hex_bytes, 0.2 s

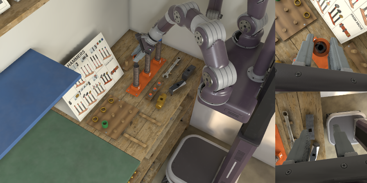R 400 1196 1292, 8 99 14, 89 -1 -46, 46. L -3 1184 1164, -58 81 -13, -22 0 98, 31. Base. Camera 1452, 1 79 62, 100 -1 0

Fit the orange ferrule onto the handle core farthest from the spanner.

80080080080080080082F76F8038BC800800800FFF800800800
